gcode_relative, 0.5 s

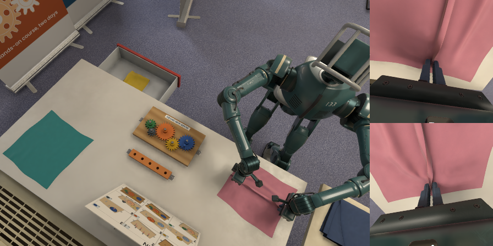R 552 -131 814, 4 1 -100, 100 -6 4, 7. L 575 112 814, -3 -1 -100, -100 5 2, 8. Base. Camera 934 -277 1955, -40 -17 -90, -51 86 6

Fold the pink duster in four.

T1 G91 G1 X5.4 Y0.5 Z-0.2 A0.0 B0.0 C0.0 S5.7
T2 G91 G1 X-5.8 Y0.4 Z-0.2 A0.0 B-0.2 C0.0 S0.0
